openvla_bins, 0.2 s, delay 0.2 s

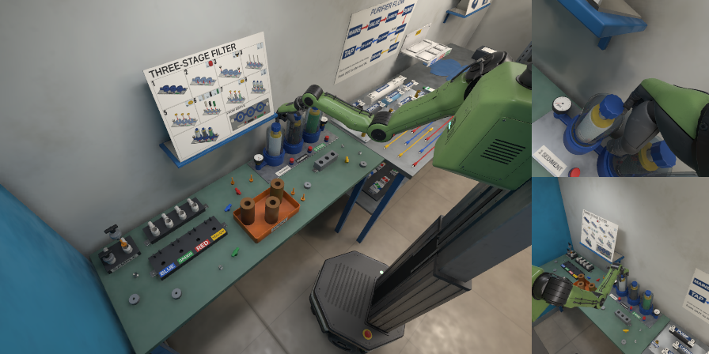R 84 -233 1234, -4 64 77, -79 -49 37, 33, tips 15 14 125, 14 79 125, 6 44 74, -10 40 66. Base. Camera 1010, 3 -64 -77

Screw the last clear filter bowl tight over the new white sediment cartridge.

130 129 128 128 128 128 78 128 128 128 128 128 128 128 128 128 128 128 128 128 128 128
